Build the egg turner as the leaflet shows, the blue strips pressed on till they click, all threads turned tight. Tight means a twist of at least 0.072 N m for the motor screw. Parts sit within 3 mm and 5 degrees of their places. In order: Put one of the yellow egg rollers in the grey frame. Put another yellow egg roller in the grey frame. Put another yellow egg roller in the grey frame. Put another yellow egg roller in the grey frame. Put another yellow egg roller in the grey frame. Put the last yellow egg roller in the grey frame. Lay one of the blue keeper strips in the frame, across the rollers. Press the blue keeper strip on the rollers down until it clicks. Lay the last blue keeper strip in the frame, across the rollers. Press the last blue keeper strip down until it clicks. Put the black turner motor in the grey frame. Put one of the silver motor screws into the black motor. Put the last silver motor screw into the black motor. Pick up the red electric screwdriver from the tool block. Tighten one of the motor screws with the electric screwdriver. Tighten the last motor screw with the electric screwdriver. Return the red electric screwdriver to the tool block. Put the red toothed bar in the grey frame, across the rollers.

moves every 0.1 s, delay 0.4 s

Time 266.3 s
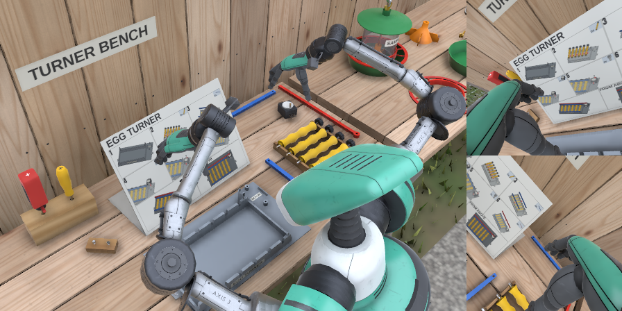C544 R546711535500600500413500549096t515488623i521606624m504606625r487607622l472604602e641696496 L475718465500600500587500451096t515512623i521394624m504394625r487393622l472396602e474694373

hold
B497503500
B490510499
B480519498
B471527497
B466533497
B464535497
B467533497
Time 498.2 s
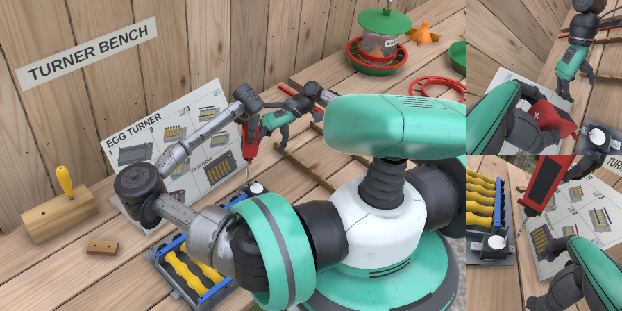C544 R533754520483597484404480483069t515505624i524589626m506588625r490541566l479539560e619704474 L516721497498600499503499400035t521480625i523429625m507431625r490457556l478458551e459684411

hold
L500499499501499500500
hold
L500500499500500500500
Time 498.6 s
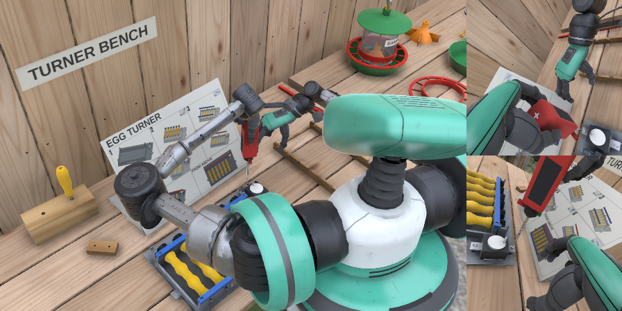C544 R533754520483597483404480483069t515505624i524589626m506588625r490541566l479539560e619704474 L516721497498600499503499400035t521480625i523428625m506431625r490457556l478458551e459684411

L501503500
L501505500
L501506499
L500504499
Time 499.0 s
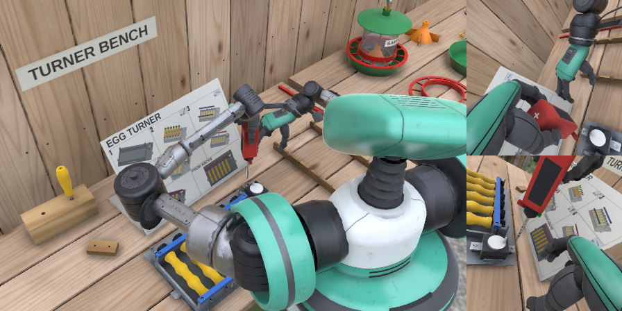C544 R533754520483597483404480483069t515505624i524589626m506588625r490541566l479539560e619704474 L516722497498600500503500400035t521480625i523428625m506431625r490457556l478458551e459684411

hold
hold
hold
hold
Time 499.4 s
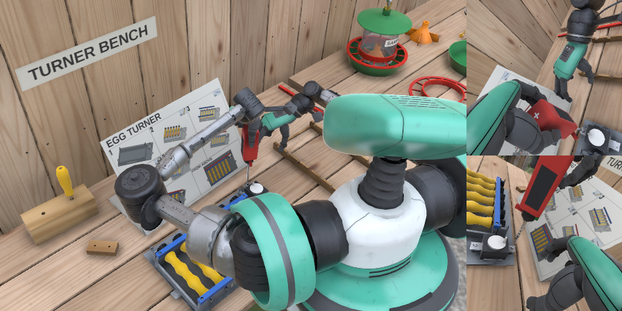C544 R533755520483597483404480483069t515505624i524589626m506588625r490541566l479539560e619704474 L517725497498600499503499400035t521480625i523428625m506431625r490457556l478458551e459686410

hold
L501497499
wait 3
L499502500
L499505500
L499505500
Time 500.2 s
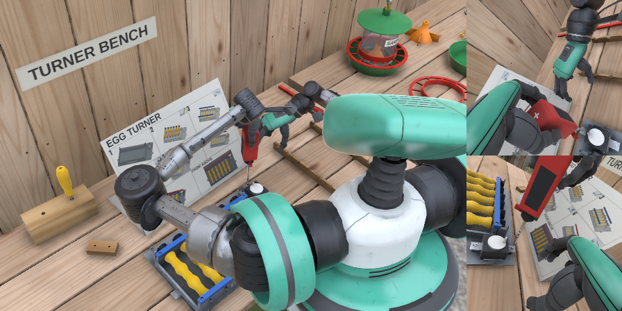C544 R533754520483597483404480483069t515505624i524589626m506588625r490541566l479539560e619704474 L517724497498600499503500400035t521480625i523428625m506431625r490457556l478458551e459686410

L500503500
L500503499
L500503499
L500505499
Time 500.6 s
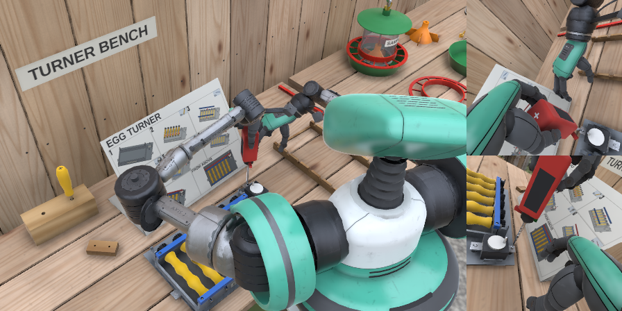C544 R533754520483597483404480483069t515505624i524589626m506588625r490541566l479539560e619704474 L516726497498600499503499400035t521480625i523428625m506431625r490457556l478458551e459686410

L500507500
L500508500
hold
hold
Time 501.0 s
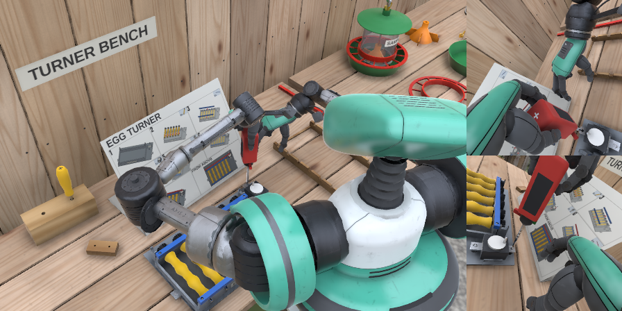C544 R533754520483597484404480483069t515505624i524589626m506588625r490541566l479539560e619704474 L516727497498600500503500400035t521480625i523428625m506431625r490457556l478458551e459687410

hold
L499508499m499521491
hold
hold
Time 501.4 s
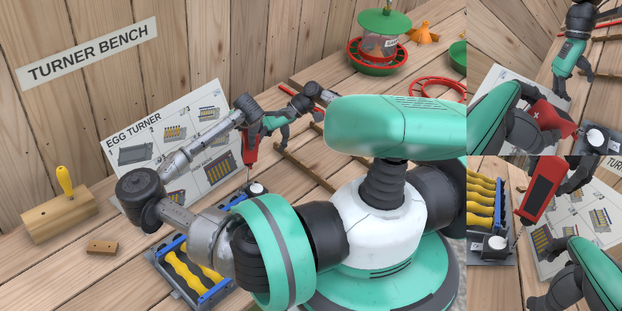C544 R533754520483597484404480483069t515505624i524589626m506588625r490541566l479539560e618704474 L517727497498600500503500400035t522480625i523428625m506431625r490457556l478458551e459687410

hold
L499508500
hold
hold
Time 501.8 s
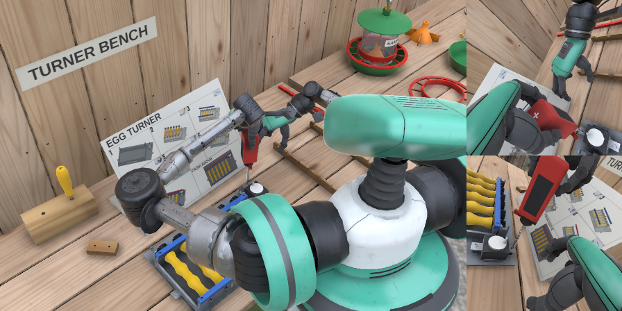C544 R533754520483597484404480483069t515505624i524589626m506588625r490541566l479539560e619704474 L516727497498600500503500400035t521479624i523428625m505431625r490457556l478458551e459687410

hold
L500508500
hold
hold
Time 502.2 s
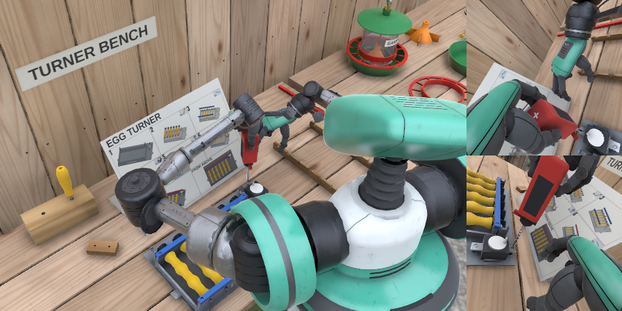C544 R533754520483597484404480483069t515505624i524589626m506588625r490541566l479539560e618704474 L516727497498600500503500400035t522479624i523428625m505431625r490457556l478458551e459687410

L499508499
hold
hold
L499508500
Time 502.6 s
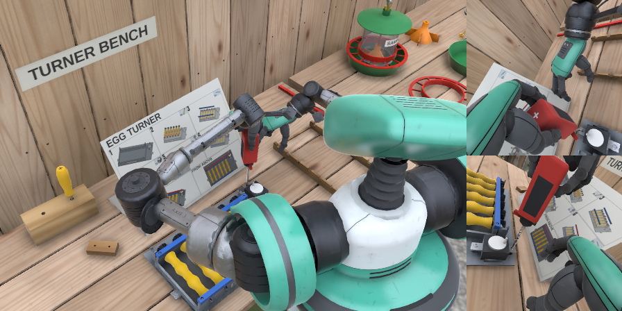C544 R533754520483597484404480483069t515505624i524589626m506588625r490541566l479539560e619704474 L517727497498600500503500400035t522479624i523428625m505431625r490457556l478458551e459687410

hold
hold
hold
L499508499
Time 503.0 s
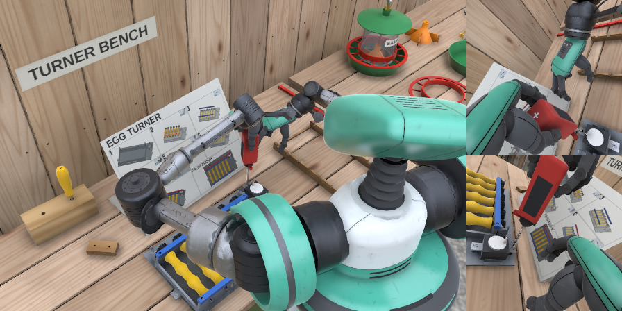C544 R533754520483597484404480483069t515505624i524589626m506588625r490541566l479539560e619704474 L516728497498600500503500400035t522479624i523428625m505431625r490457556l478458551e459687410

hold
hold
L500508500t500453478i498526491m501520491
hold
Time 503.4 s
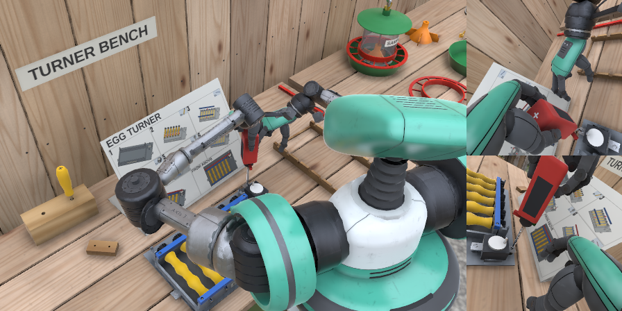C544 R533754520483597484404480483069t515505624i524589626m506588625r490541566l479539560e619704474 L516728497498600500503500400035t522479624i523428625m505431625r490457556l478458551e459688410

L499508500
hold
L499508499
hold
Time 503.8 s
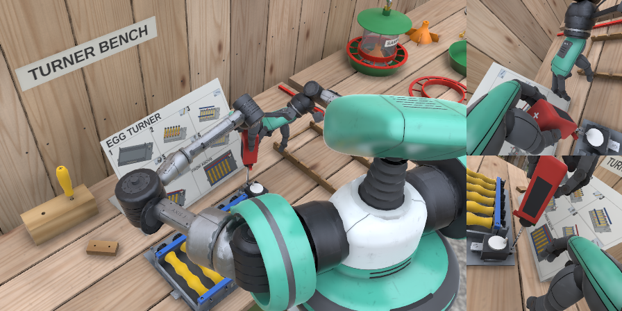C544 R533754520483597484404480483069t515505624i524589626m506588625r490541566l479539560e619704474 L517728497498600500503500400035t521479624i522428625m506431625r490457556l478458551e459688410

hold
L499508500
hold
hold
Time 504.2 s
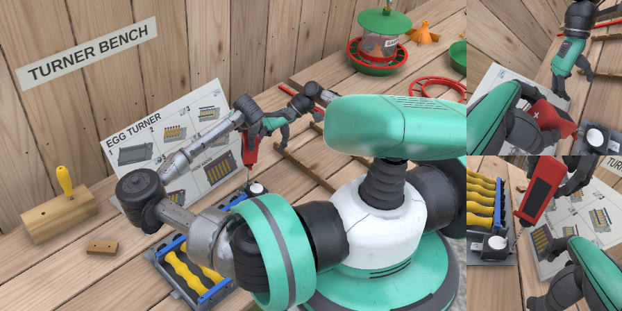C544 R533754520483597484404480483069t515505624i524589626m506588625r490541566l479539560e619704474 L517728497498600500503500400035t521480624i522429625m507431625r490457556l478458551e459688410

hold
hold
hold
hold
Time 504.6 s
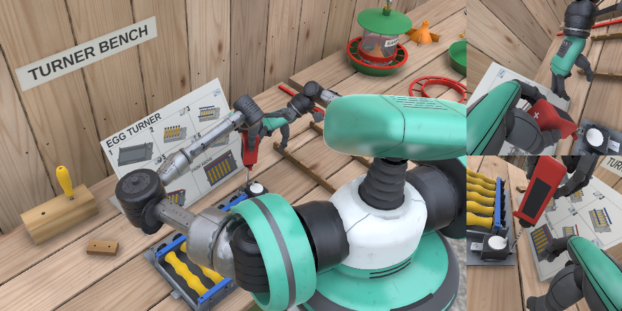C544 R533754520483597484404480483069t515505624i524589626m506588625r490541566l479539560e619704474 L517728497498600500503500400035t521480624i522429625m507431625r490457556l478458551e459688410

Lm498519492
Lt494453478m499518493
L501505499
L502504499t487454479i501527491m500514494
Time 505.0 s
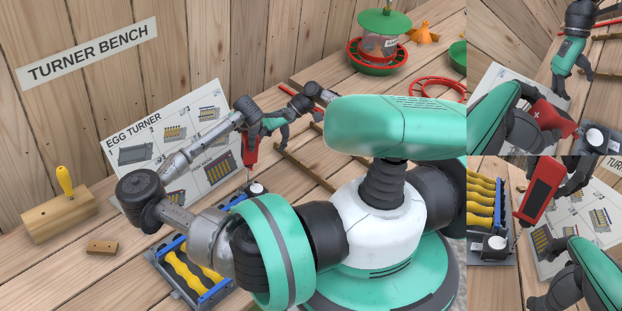C544 R533754520483597484404480483069t515505624i524589626m506588625r490541566l479539560e619704474 L516728497498600500504500400034t524479624i522428625m507432624r490457556l478458551e459688410

Lt483454479
hold
Lt481454479
hold
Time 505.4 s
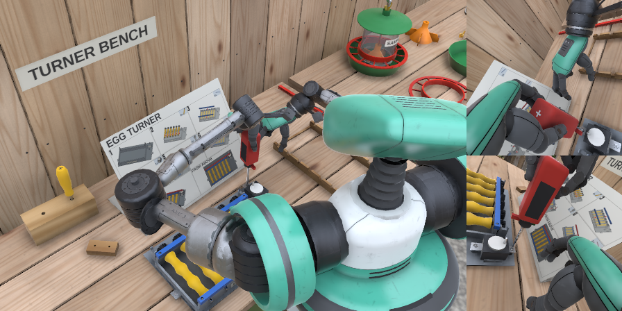C544 R533754520483597484404480483069t515505624i524589626m506588625r490541566l479539560e618704474 L515729497498600500505500400031t534478623i520428625m506436624r490457556l478458551e459688410

Lt480454479
hold
hold
L502501499
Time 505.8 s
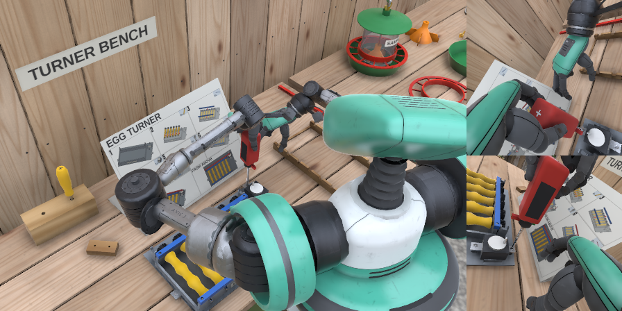C544 R533754520483597484404480483069t515505624i524589626m506588625r490541566l479539560e619704474 L516728497498600500506501400031t533478623i520428625m505436624r490457556l478458551e459688410

L502498499
L502497499499502500500
L502497499500499500500
L501497499500494499500
L501496499500489499500e504496506
L501496499499486500500
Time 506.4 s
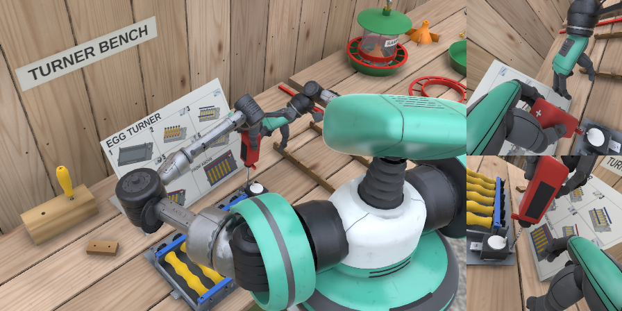C544 R533755520483597483404480483069t515505624i524589626m506588625r490541566l479539560e619704474 L516728497497600500506500400031t533478623i520427625m505435624r490457556l478458551e459688410

L500496500499486500500t484454478m501516493
L499494500500492499500
L499492499
L499490499t488453478i499527491
